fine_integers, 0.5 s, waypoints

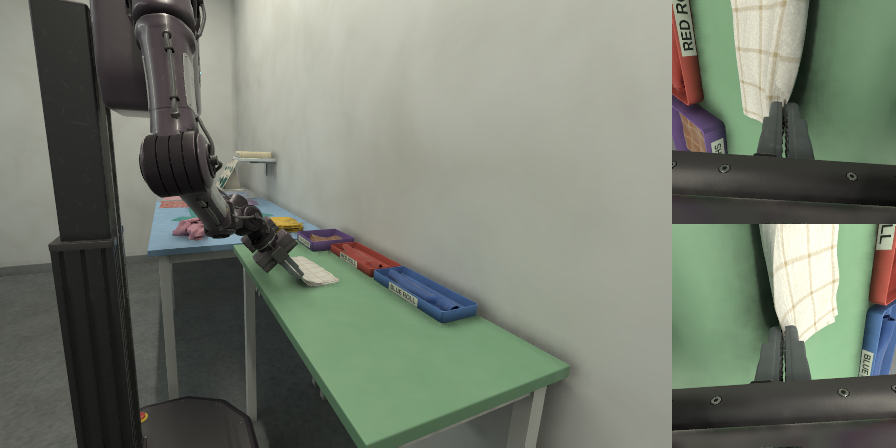R 364 -75 32, 66 1 -75, 75 0 66, 2. L 363 109 32, 66 0 -75, -75 0 -66, 3. Base. Camera 79 -933 365, 41 89 -21, 91 -41 3
36372,-7523,3157,17982,18129,6861,227,36282,10926,3198,-18070,18000,-6725,267,0,0,0

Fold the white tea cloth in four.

35850,-7574,2795,17858,18050,6883,161,35758,10874,2834,-18005,17903,-6884,169,-23,4,0
